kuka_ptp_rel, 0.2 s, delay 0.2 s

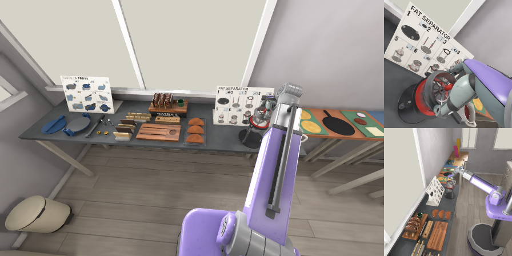R joints 22 107 87 8 -71 -14, 666 -202 270, 0 -1 -100, 99 -14 0, 86, tips 14 -3 122, 24 98 121, 6 98 123, -8 28 64, -17 31 57. Torso joints 662. Base. Head 5 48. Camera 35 177 780, 67 6 -74, 9 -100 0

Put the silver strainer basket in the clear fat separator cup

PTP_REL {A1 0.00, A2 -0.36, A3 -1.1, A4 0.01, A5 0.36, A6 -0.05}
GRIP(71.6)
